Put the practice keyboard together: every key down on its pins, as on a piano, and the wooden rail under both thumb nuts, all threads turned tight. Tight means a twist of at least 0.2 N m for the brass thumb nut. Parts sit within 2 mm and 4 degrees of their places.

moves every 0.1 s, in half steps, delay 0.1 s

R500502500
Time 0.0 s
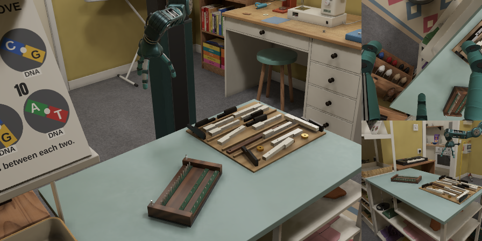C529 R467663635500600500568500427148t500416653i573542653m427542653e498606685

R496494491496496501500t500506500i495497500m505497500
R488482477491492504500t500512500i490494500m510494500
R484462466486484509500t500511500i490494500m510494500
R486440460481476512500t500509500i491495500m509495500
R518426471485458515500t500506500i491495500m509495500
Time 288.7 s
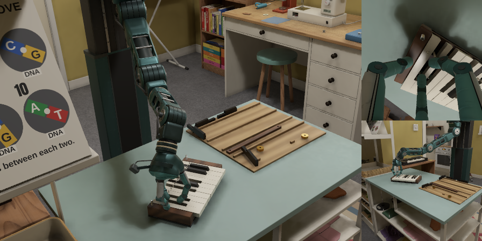C529 R483702492505600493544504590034t500473653i521512652m479512652e471641576

R502482500t500503500i500500501
R502488500t500503500i498499500
R502496500
hold
hold
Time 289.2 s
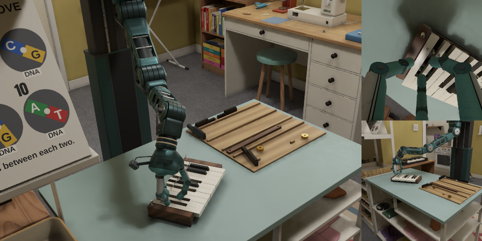C529 R484699493505600493544504590032t500476652i521512652m479512652e471641576

R502484502t500503500i498499500m502499500
R504466506500498500500t500502499i497498499m503498499
R514462531500494500500t500505498i494497498m506497498
R525474564500488502500t500501500i499500500m501500500
R538490599502480502500t500503500i497498499m503498499
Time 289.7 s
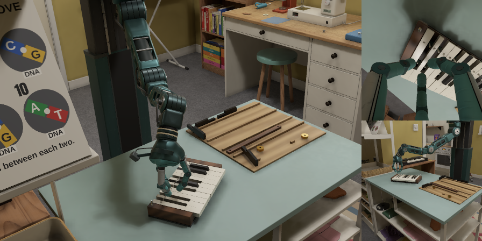C529 R486692499505600493540504591023t500480651i517510651m483510651e472649581

R545498618502476502500t500499501i501500501m499500501
R548504628502474502500t500501500i498499500m502499500
R550504628502474504500t500503499i496498499m504498499
R548504630504474504500t500500501i501500501m499500501
R548504630504474502500t500499501
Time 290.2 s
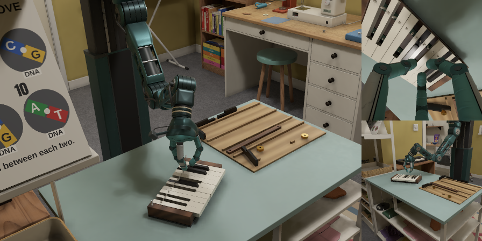C529 R498692530503600494519505598018t500482652i515509651m485509651e475670602

R550504630504474502500
R550504630504474502500
R550504628504474502500
R550504630504472502500
R550504628504474502500
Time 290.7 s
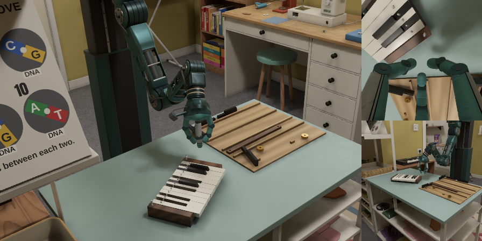C529 R511692563503600496496504600024t500480653i517510653m483510653e476679621

R550502628504474502500
R552502630502474502500
R552504630502474502500
R554504631504472502500
R554502629504472500500
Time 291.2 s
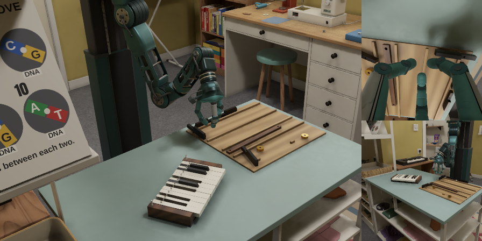C529 R523692596502600497473503596024t500480653i518510653m483510653e477683636

R558500627500472498500
R563498623498472496500
R563498621498472496500
R559500617500474498500
R550502608502476498500
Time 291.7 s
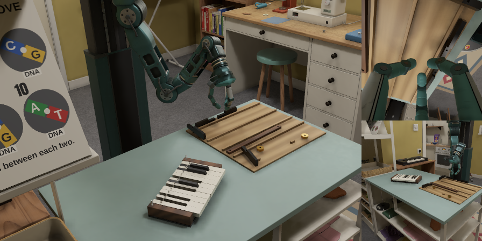C529 R538691627504600496451506587024t500480653i518510653m483510653e482683648

R537506595504480500500
R516520573506488504500
R498534552507496509500
R492540527506500506500
R495538510
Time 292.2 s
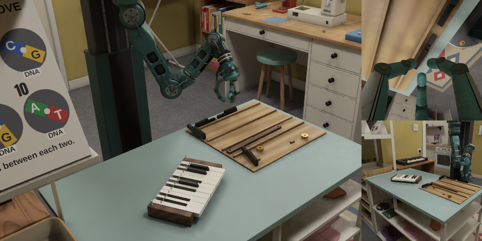C529 R542696644500600500443500582024t500480653i518510653m483510653e482683653

R500524500
R500510498
hold
hold
R500518502500498502500
R498534502
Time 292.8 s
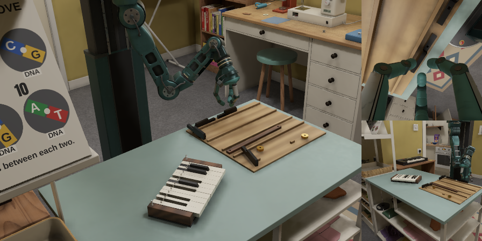C529 R542699644501600500443500582024t500480653i518510653m483510653e480683653

R498536502502500502500
R500526500
R500518500500500500500
R500514498
R500510500
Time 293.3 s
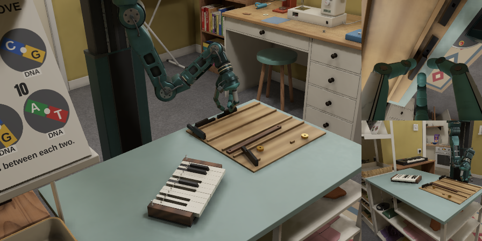C529 R542706644499600501442499582024t500480653i518510653m483510653e477684652

R500508500
hold
hold
Rt500503500i497498500m503498500
Rt500506500i495497500m505497500
hold
